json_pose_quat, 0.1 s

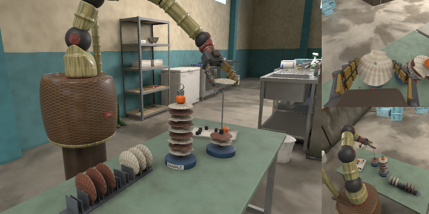R 740 187 345, 53 -46 -71, -65 -76 1, 103. Base. Camera 986 -879 490, -46 85 -24, 88 47 -2
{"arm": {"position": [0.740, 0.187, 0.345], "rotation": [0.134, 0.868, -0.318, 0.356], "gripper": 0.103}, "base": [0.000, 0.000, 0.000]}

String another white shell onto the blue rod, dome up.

{"arm": {"position": [0.739, 0.187, 0.321], "rotation": [0.133, 0.868, -0.317, 0.358], "gripper": 0.094}}
